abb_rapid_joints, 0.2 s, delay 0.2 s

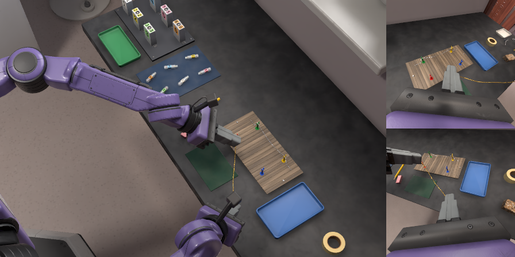R joints 127 96 56 118 70 54 -10, 538 -383 854, 70 25 -67, 34 -94 0, 0. L joints 95 -13 77 47 71 36 19, 661 -238 852, 58 -57 -58, -70 -71 1, 0. Torso joints 578. Camera 179 -735 2010, 31 43 -85, 79 -62 -3
T_ROB_R: MoveAbsJ [126.6,96.3,55.5,118.0,70.3,53.6,-10.3], vmax, fine, tool0;
T_ROB_R: g_MoveTo 0.0;
T_ROB_L: MoveAbsJ [94.6,-13.2,76.9,47.2,71.0,36.1,19.4], vmax, fine, tool0;
T_ROB_L: g_MoveTo 0.0;
Set_torso [577.8];

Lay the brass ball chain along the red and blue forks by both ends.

T_ROB_R: MoveAbsJ [126.6,92.8,54.3,113.8,77.0,50.3,-15.4], vmax, fine, tool0;
T_ROB_L: MoveAbsJ [93.6,-11.5,78.7,47.0,74.9,35.9,11.4], vmax, fine, tool0;
